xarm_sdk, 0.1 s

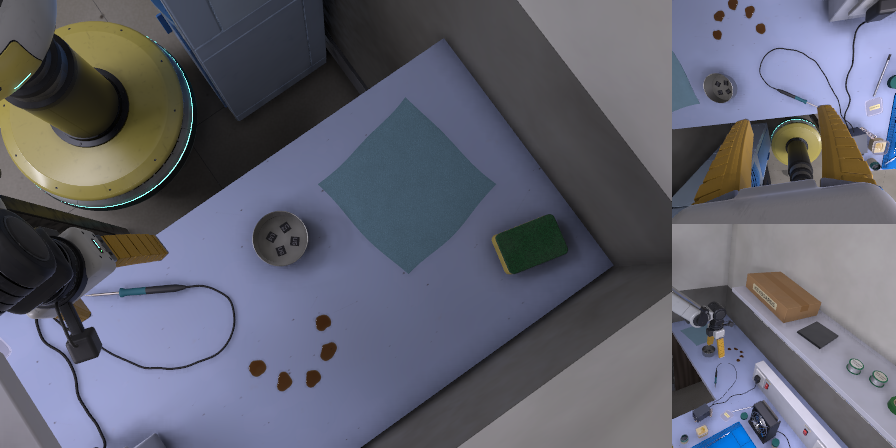R 538 36 199, 4 1 -100, 7 -100 -1, 94. Camera 703 255 946, -9 5 -99, 57 82 -1
arm.set_servo_cartesian([538.3, 35.9, 199.3, -179.6, -2.3, 3.9])
arm.set_gripper_position(721)

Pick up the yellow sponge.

arm.set_servo_cartesian([565.7, 83.8, 196.3, -178.3, -6.1, 9.8])
arm.set_gripper_position(719)
